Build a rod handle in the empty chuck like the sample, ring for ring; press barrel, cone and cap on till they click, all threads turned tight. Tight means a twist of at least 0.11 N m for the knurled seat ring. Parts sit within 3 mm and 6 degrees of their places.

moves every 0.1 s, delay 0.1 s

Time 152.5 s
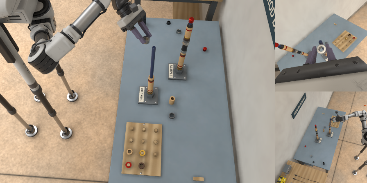C560 R508704425558568455438500421030e411693394

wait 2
R504500497
R509500494
R514501490
R516501489
R515500489
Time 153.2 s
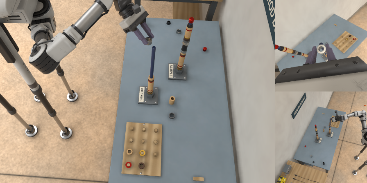C560 R512705422557568455438500421030e413694395

R512500492
R506503495
R502506498
R500507500
R500508500
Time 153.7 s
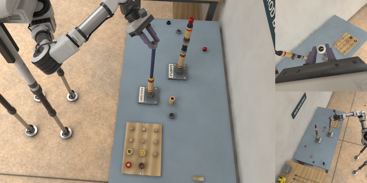C560 R515706419558568455438500421030e414695395

R500512500
R500518500
R500528501
R501538501
R501546501
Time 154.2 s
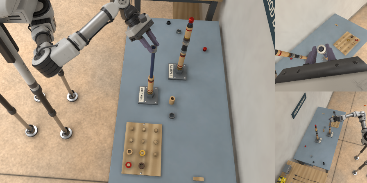C560 R515718420558568455438500421030e413700393

R501550500
R500552500
R501552501
R501552501
R501551501
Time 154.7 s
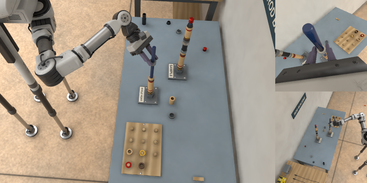C560 R516744420558568455439500421030e413712389

R500548501
R500542501
R500532501
R500521501500500500516
R500510500
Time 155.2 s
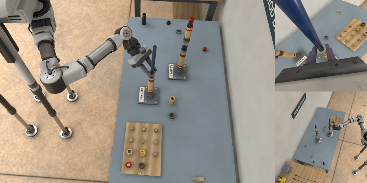C560 R516762421558568455439500421030e414722388

hold
hold
hold
hold
hold
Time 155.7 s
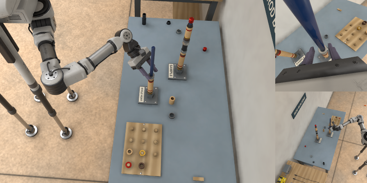C560 R516763421558568455439500421046e414722388

hold
hold
hold
R495497505
R488494510
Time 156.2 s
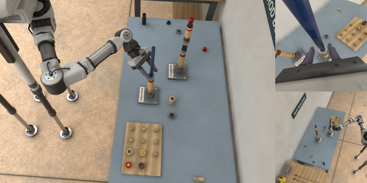C560 R516763421558568455439500421046e414722388

R479489517
R476487524500499500500
R483491533500496500500
R495497540500492500500e517494507
R506502548500489501500e527495511
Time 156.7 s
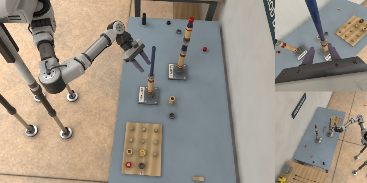C560 R507758432560568457441500419046e416719389

R511503554500487501500
R514505558500485500500
R514504558500485500500
R513505557501485500500
R512505558501485500500
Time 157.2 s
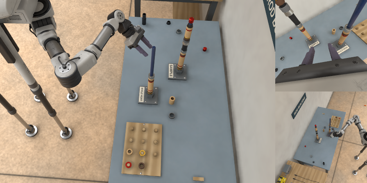C560 R513760460568568472462500408046e433719398

R510507558500486500500
R508508558500487500496
R506509558500488500500e533503528
R504509558500488500500e531502529
R501511558500489500500e531502534
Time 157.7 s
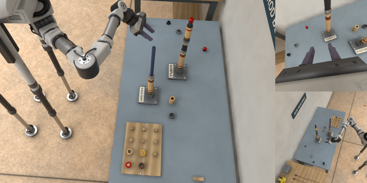C560 R518764489572568488484500401046e450721411

R500513558501490500500
R498513558501491499500
R496514557500492500500
R493515556500493500500
R492516556500494500500
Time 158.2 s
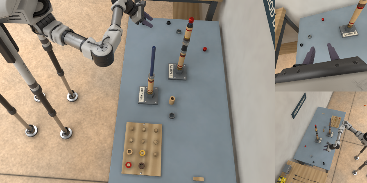C560 R517771520573568501501500400042e464725431

R491517555501494500500
R490517556500494500500
R490517555500494500500
R490517554500494500500e512508546
R492519547501495500500e508510540
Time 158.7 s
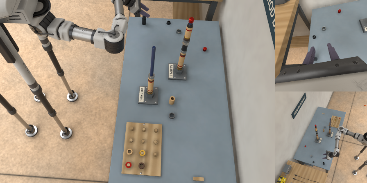C560 R513779545573568507510500401042e473731454

R493522538501496500500e505511533
R496523523500497500500
R499519511
R500511503
hold
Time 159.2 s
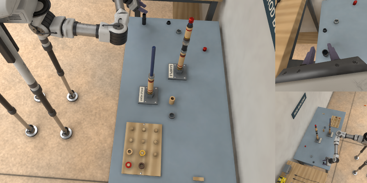C560 R511789559572568511515500401042e474736464

hold
hold
hold
R499504495
R497508491
R498514491
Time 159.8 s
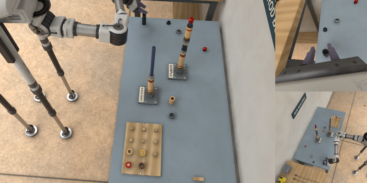C560 R511790558572568511515500401042e474736462

R499516496
R500517499
R500515500
R500509500
hold
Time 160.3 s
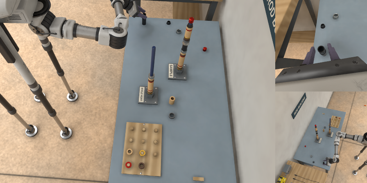C560 R510798556572568511515500401042e474740462

hold
R500500500500500500460
R500500500500500500460
R500500500500500500460
hold
R500500500500500500460
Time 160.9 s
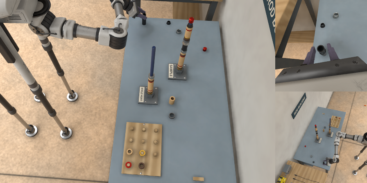C560 R510798556572568511515500401022e474740462

hold
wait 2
R500493500
R500485499
R500475498
R500468495
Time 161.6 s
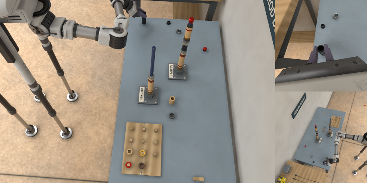C560 R510793556572568511515500401021e474738461

R500463484
R502462471500501500500e496475471
R503463459500502500500
R503464455500502500500
R502465454500502500500
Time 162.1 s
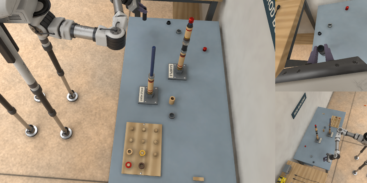C560 R511776543573568510514500401021e471727446

R502464454
R503464454500502500500
R503465454
R502465454500502500500
R501465453500503499500
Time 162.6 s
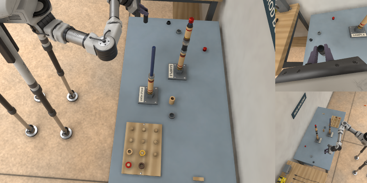C560 R512759520573568509511501401021e460719424

R500465453499504500500e471482465
R499466453499504500500e469483467
R498465454500505500500
R497466453500506500500
R496466453500506500500
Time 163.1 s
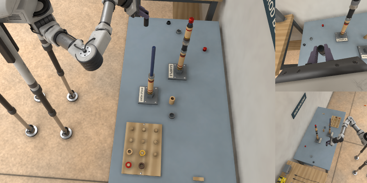C560 R511741497573568504504501400021e444712407

R495466453500507500500
R494466453500508500500
R493467452500508500500
R492467453500509500500
R491467452500510500500
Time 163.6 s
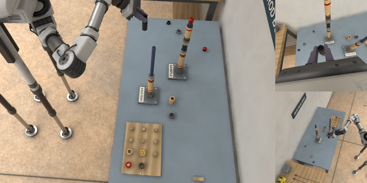C560 R508724473573568495492501400021e428708397

R490467453499511500500
R489468452499511500500
R489468453500511500500
R489468452500511500500
R489468452500511500500
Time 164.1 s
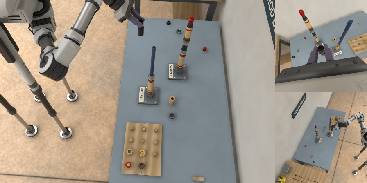C560 R501706447570568480472501404021e413703392

R490468453500511500500
R493470458500510500500
R499474465499508500500
R506481476
R510487486500502499500
